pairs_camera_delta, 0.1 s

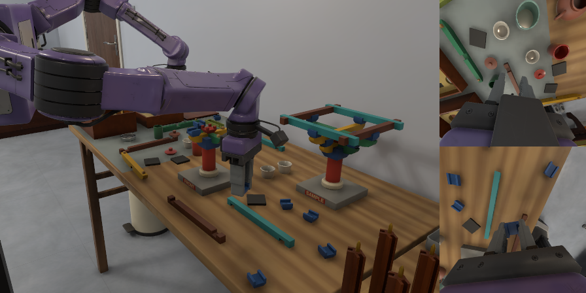R 47 87 807, 0 93 36, -48 32 -82, 27. L -154 -148 1380, 1 93 36, 9 36 -93, 33. Base. Camera 1304, 0 -93 -36

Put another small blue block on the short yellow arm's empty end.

R: position x=-6 y=-33 z=+46 rotation rx=+0.0 ry=-10.2 rz=-4.0 grip=-9 | L: position x=-18 y=-7 z=+57 rotation rx=+0.0 ry=-10.8 rz=-4.2 | base forward=+0 left=+0 turn_left=+0.0
